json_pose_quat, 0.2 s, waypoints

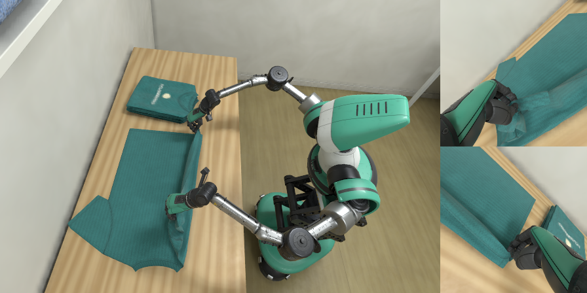R 669 -254 72, -21 -1 -98, 98 0 -21, 0, tips 16 54 119, 23 57 126, 3 57 125, -12 50 122, -28 51 109. L 720 219 133, -2 0 -100, -99 12 1, 0, tips 18 -51 119, 21 -62 127, 3 -54 124, -13 -50 122, -27 -53 109. Base. Camera 662 675 1134, -8 -61 -79, -99 -1 11
{"right": {"position": [0.669, -0.254, 0.072], "rotation": [0.071, -0.701, -0.705, 0.080], "gripper": 0.000, "thumb": [0.016, 0.054, 0.119], "index": [0.023, 0.057, 0.126], "middle": [0.003, 0.057, 0.125], "ring": [-0.012, 0.050, 0.122], "little": [-0.028, 0.051, 0.109]}, "left": {"position": [0.720, 0.219, 0.133], "rotation": [0.006, 0.665, -0.747, -0.005], "gripper": 0.000, "thumb": [0.018, -0.051, 0.119], "index": [0.021, -0.062, 0.127], "middle": [0.003, -0.054, 0.124], "ring": [-0.013, -0.050, 0.122], "little": [-0.027, -0.053, 0.109]}, "base": [0.000, 0.000, 0.000]}

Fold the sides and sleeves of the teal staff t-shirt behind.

{"right": {"position": [0.659, -0.254, 0.076], "rotation": [0.062, -0.702, -0.707, 0.067], "thumb": [0.021, 0.079, 0.101], "index": [0.019, 0.031, 0.113], "middle": [0.004, 0.044, 0.119], "ring": [-0.012, 0.051, 0.122], "little": [-0.028, 0.052, 0.109]}, "left": {"position": [0.696, 0.219, 0.149], "rotation": [0.006, 0.693, -0.721, 0.000], "thumb": [0.020, -0.077, 0.101], "index": [0.020, -0.033, 0.113], "middle": [0.005, -0.044, 0.119]}}
